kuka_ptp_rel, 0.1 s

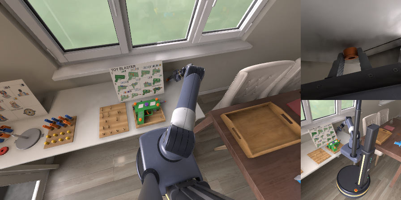R joints 33 87 31 44 79 60, 655 -204 770, 24 67 -71, -95 32 -1, 33. Torso joints 507. Base. Head -13 58. Camera 9 136 1519, 52 -12 -85, -23 -97 0

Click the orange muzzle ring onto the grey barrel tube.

PTP_REL {A1 -0.01, A2 -2.52, A3 1.61, A4 -0.23, A5 0.62, A6 -4.29}
GRIP(23.5)
